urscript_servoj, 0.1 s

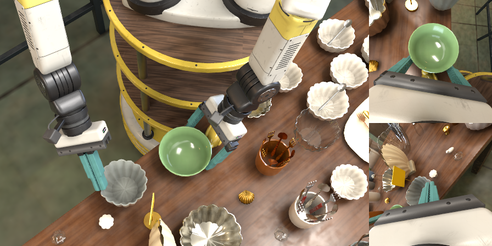R joints 25 31 8 127 117 23 43, 617 -191 89, 60 34 -73, 15 -94 -32, 2. L joints -7 34 -5 140 124 19 4, 480 28 30, 27 -39 -88, -82 -57 1, 101. Camera 901 -15 1103, -41 0 -91, -9 99 4
servoj([0.4378, 0.5479, 0.1381, 2.2247, 2.0383, 0.3945, 0.7424]) # right
rq_move(251) # right
servoj([-0.1263, 0.5908, -0.0786, 2.4422, 2.1646, 0.3325, 0.0765]) # left
rq_move(20) # left

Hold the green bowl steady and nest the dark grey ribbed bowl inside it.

servoj([0.4895, 0.4547, 0.2122, 2.2523, 1.8720, 0.3488, 0.9116]) # right
rq_move(255) # right
rq_move(22) # left
